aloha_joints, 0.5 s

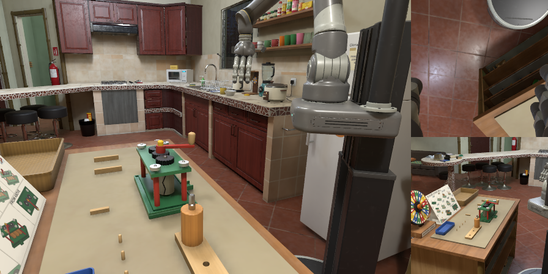R joints 87 13 46 107 -32 75 -147, 389 -339 354, 0 0 -100, 0 100 0, 152, tips 0 -92 176, 30 90 178, 0 90 178, -30 90 178. Torso joints 853. Base. Camera 224 1000 412, 25 -93 -26, -97 -26 0
[1.515, 0.230, 0.811, 1.875, -0.554, 1.312, -2.572, 1.00, 0.000, -0.092, 0.176, 0.030, 0.090, 0.178, 0.000, 0.090, 0.178, -0.030, 0.090, 0.178, 0.853, 0.000, 0.000, 0.000]

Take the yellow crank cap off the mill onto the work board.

[1.521, 0.225, 0.811, 1.879, -0.548, 1.310, -2.579, 1.00, 0.000, -0.092, 0.176, 0.030, 0.090, 0.178, 0.000, 0.090, 0.178, -0.030, 0.090, 0.178, 0.853, 0.091, 0.000, 0.001]
